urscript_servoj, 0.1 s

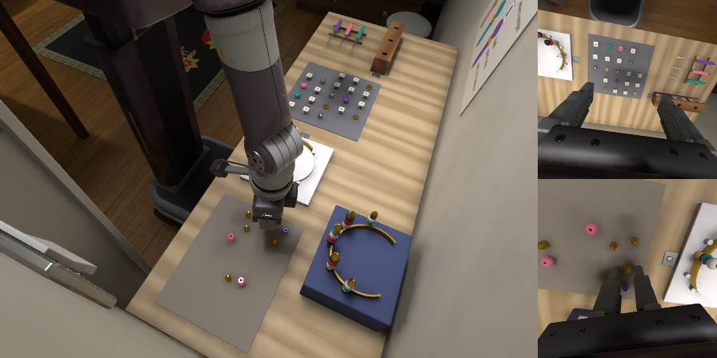R joints 19 40 68 52 0 21 -39, 406 -311 827, -1 0 -100, -35 94 1, 23. L joints -10 23 3 134 1 20 9, 345 136 1062, 0 0 -100, 0 100 0, 94. Torso joints 832. Base. Camera 518 -566 1398, -22 49 -84, 90 44 3
servoj([0.3369, 0.7039, 1.1892, 0.8989, -0.0077, 0.3593, -0.6869]) # right
rq_move(193) # right
servoj([-0.1779, 0.4034, 0.0557, 2.3374, 0.0139, 0.3448, 0.1641]) # left
rq_move(0) # left
set_torso([0.832])
set_base([0.000, 0.000, 0.0000])

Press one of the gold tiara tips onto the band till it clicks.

servoj([0.3359, 0.7027, 1.1919, 0.8990, -0.0144, 0.3534, -0.6795]) # right
servoj([-0.1783, 0.4041, 0.0554, 2.3365, 0.0132, 0.3459, 0.1650]) # left
set_base([0.000, 0.000, 0.0006])
